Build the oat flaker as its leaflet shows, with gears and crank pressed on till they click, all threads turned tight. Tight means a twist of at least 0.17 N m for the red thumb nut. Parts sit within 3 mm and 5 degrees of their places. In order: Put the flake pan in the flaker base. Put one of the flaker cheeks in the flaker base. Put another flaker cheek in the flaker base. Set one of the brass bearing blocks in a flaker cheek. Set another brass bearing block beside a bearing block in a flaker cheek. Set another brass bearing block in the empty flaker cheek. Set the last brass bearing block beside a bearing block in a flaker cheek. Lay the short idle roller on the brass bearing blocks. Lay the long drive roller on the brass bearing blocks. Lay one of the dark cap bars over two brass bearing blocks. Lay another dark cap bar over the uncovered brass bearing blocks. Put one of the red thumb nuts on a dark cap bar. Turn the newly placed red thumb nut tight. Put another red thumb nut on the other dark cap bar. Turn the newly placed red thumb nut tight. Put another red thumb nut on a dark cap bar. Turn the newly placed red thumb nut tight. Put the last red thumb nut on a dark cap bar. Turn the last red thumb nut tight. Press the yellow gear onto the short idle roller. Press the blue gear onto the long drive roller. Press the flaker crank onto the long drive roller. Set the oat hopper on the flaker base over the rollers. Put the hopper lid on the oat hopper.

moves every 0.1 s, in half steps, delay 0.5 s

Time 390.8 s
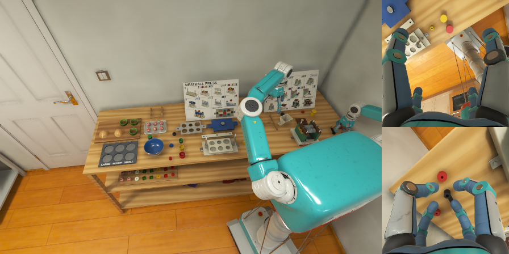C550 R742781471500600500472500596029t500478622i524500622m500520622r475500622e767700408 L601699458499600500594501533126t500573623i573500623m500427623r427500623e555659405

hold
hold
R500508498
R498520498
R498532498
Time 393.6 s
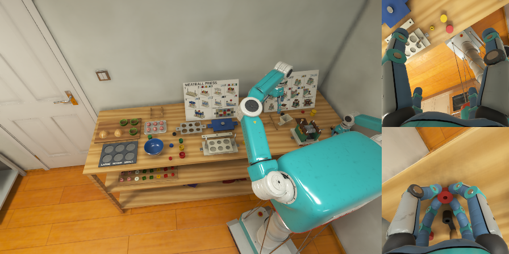C550 R744799471500600500461500592021t500483623i516500624m500517624r483500624e763713408 L601699458499600500594501533126t500573623i573500623m500427623r427500623e555659405

R500488500
R500476500500498500500
R496462500500488500500
R488452501500476500500
R480446504500460500500
R472442507500446500500
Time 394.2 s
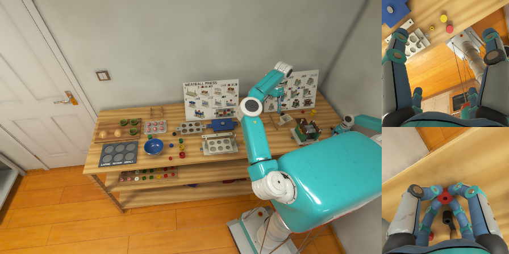C550 R744799471500600500461500592017t500485622i515500623m500516623r484500623e763713408 L601699458499600500594501533126t500573623i573500623m500427623r427500623e555659405

R469442507500436502500
R467444509500430502500
R465444507498426500500
R463444509500424500500
R463444508500426502500
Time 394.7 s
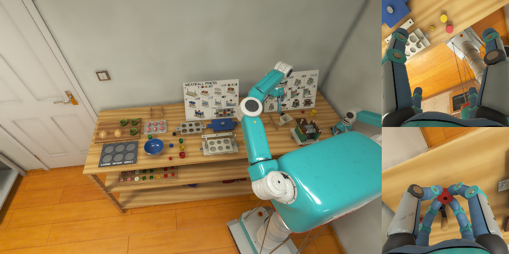C550 R741789471500600500445500584017t500485622i515500623m500516623r484500623e765707409 L601699458499600500594501533126t500573623i573500623m500427623r427500623e555659405

R465444507500426502500
R465448507500426500500
R461452510500426500500
R455460510500426502500
R449472511500424502500
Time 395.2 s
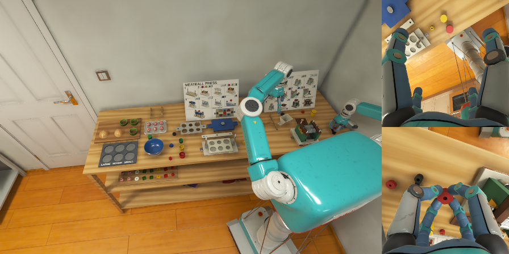C550 R732774474499600501405499532017t500485622i515500623m500516623r484500623e765700412 L601699458499600500594501533126t500573623i573500623m500427623r427500623e555659405

R445484513500424500500
R441490516502426500500
R439496514502426502500
R439498514502426502500
R437498514502426500500
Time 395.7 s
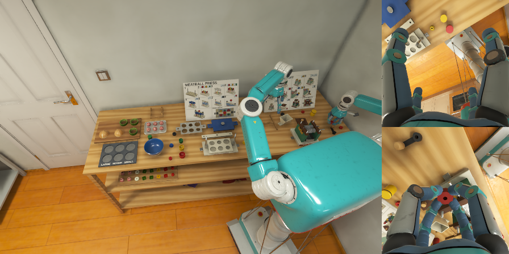C550 R721761477498600500407499463017t500485622i515500623m500516623r484500623e762697417 L601699458499600500594501533126t500573623i573500623m500427623r427500623e555659405

R437498514502426500500
R437498514502426500500
R439498514502426500500
R441500514502428502500
R445504511502434502500
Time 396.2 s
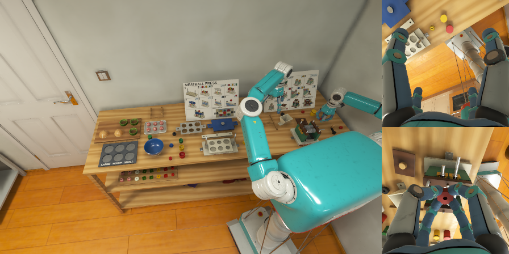C550 R705759481497600501454499411017t500485622i515500623m500516623r484500623e755703426 L601699458499600500594501533126t500573623i573500623m500427623r427500623e555659405

R459510508502450500500
R472516505500466500500
R486516501500480500500
R494512501
R500506500
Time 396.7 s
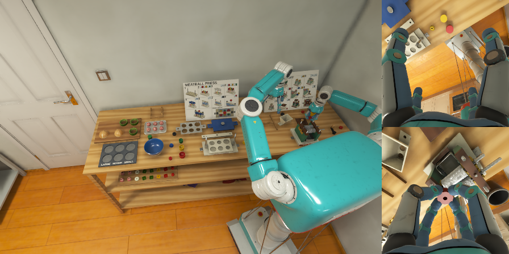C550 R688760485497600501522502402017t500485622i515500623m500516623r484500623e743707436 L601699458499600500594501533126t500573623i573500623m500427623r427500623e555659405

R502502498
hold
Rm499477487r524500486
R500496498500498500500m499477487
R500498498500490500500m499477486
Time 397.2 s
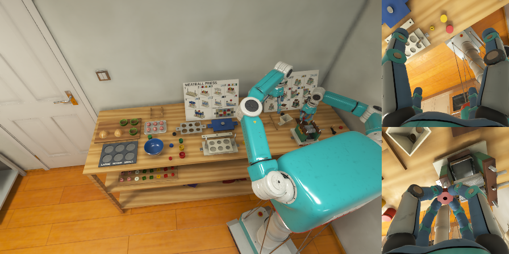C550 R680764487497600501549502413017t500485622i515500623m500516623r484500623e737710439 L601699459499600500594501533126t500573623i573500623m500427623r427500623e555659405

R500502498500482498500t500515492m499477486
R500504498500474498500m499477486
R500504498498470498500m499477486
R500506498498478498500m499477487
R500508498500488500500m498477487
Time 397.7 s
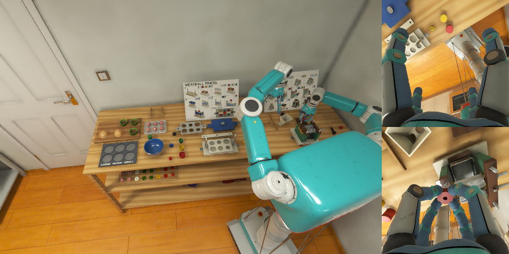C550 R681765487497600501550502414017t500485622i515500623m500516623r484500623e737710439 L601699458499600500594501533126t500573623i573500623m500427623r427500623e555659405

R500510498m498477486
R502512498m498477486
R502512498m498477486
R500512498m498477487
R500510498m498477487
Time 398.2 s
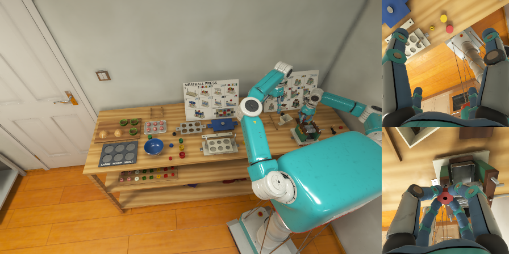C550 R680767487498600499568500426017t500485622i515500623m500516623r484500623e736710440 L601699459499600500594501533126t500573623i573500623m500427623r427500623e555659405

R502508500m498477486
Rm498477486
R502500498m498477486
Rm498477486
Rm498477486
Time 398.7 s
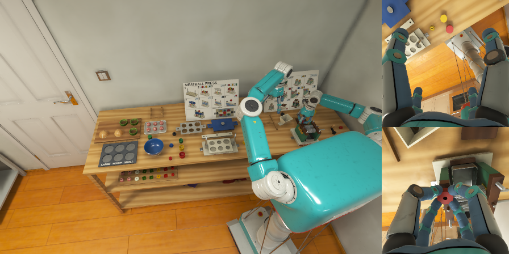C550 R680771487498600499568501427017t500485622i515500623m500516623r484500623e736712440 L601699459499600500594501533126t500573623i573500623m500427623r427500623e555659405

R502500498500504500500t500518489i474500483m498474483r527500482
R502500498500522498500t500520488i472500480m498471481r529500480
R502500498500546498500m498471480r530500479
R502500498500578500500i471500480m498471480
R502500498498604500500m498471480
R500500498498616500500m498471480
R500500498500618498500m498471480
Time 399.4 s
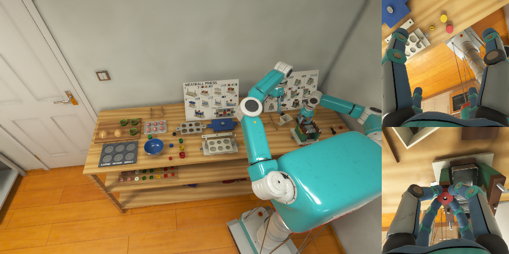C550 R680771487498600500568501426017t500485622i515500623m500516622r484500623e736712439 L601699458499600500594501533126t500573623i573500623m500427623r427500623e555659405

R500500498500618498500m498471480
R500500498498618500500m498471480
R500500498498618500500m498471480
R500500498500618498500m498471480
R500500498500618498500m498471480
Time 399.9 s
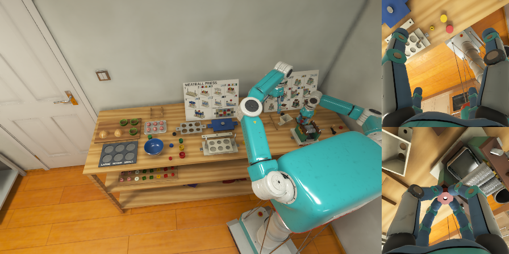C550 R680771487498600499499499400017t500485622i515500622m500516622r484500622e735715439 L601699458499600500594501533126t500573623i573500623m500427623r427500623e555659405

R500500498498618500500m498471480
R500500498498618500500m498471480
R502500498500620498500m498471480
R502500498500620498500m498471480
R502500498498618498500m498471480
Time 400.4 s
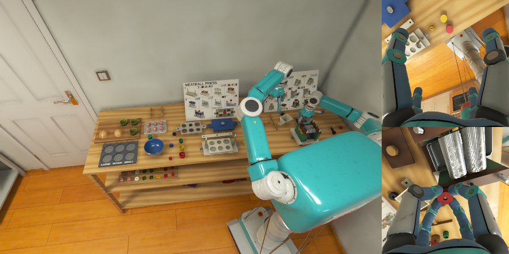C550 R680771487498600500411498455017t500485622i515500622m500516622r484500622e734720437 L601699458499600500594501533126t500573623i573500623m500427623r427500623e555659405

R502500498498618500500m498471480
R502500498500618498500m498471480e496510496
R502500498500618498500m498471480
R502500498498618498500m498471480e500502500
R504500498498618500500m498471480e502500500
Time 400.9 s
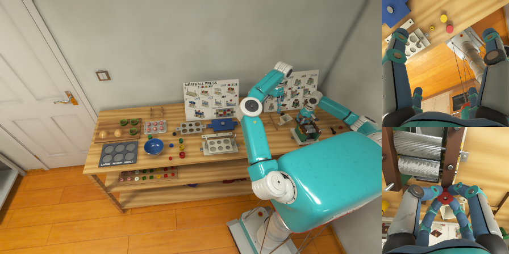C550 R680771487498600500420499560017t500485622i515500622m500516622r484500622e731726435 L601699458499600500594501533126t500573623i573500623m500427623r427500623e555659405

R504500498500618498500m498471480e504498500
R502500498500618498500m498471481e502498500
R504500498500616498500m498471481e500500498
R504500496500616498500m498471481e500504496
R504500496498618498500m498471481e500504498
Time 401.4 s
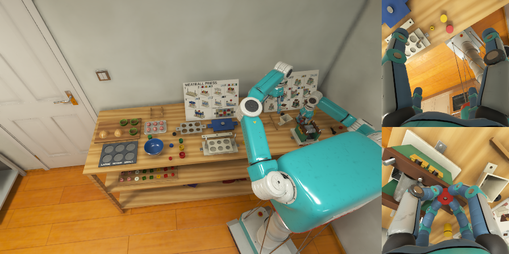C550 R680771487498600499517501599017t500485622i515500622m500516622r484500622e729730434 L601699458499600500594501533126t500573623i573500623m500427623r427500623e555659405

R502500496498618500500i471499479m498471480
R502500496500610498500m498471481
R502500496500570498500m498471481r529499480
Rm498471481r529499480
Rm498471481r529499480
